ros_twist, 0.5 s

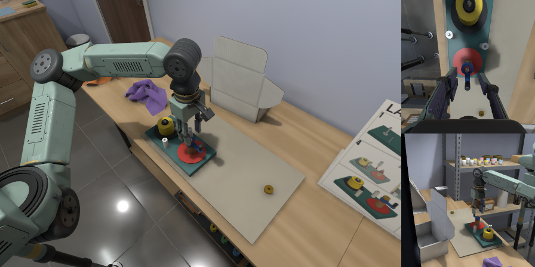R 614 -128 142, 0 0 -100, 98 -19 0, 45. Base. Camera 302 -387 629, 51 37 -77, 54 -84 -4

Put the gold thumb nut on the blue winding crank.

twist: {linear: {x: 0.013, y: -0.201, z: -0.023}, angular: {x: 0.01, y: 0.00, z: 1.08}}
gripper: {position: 0.051}
cmd_vel: {linear: {x: 0.000, y: 0.000}, angular: {z: 0.000}}
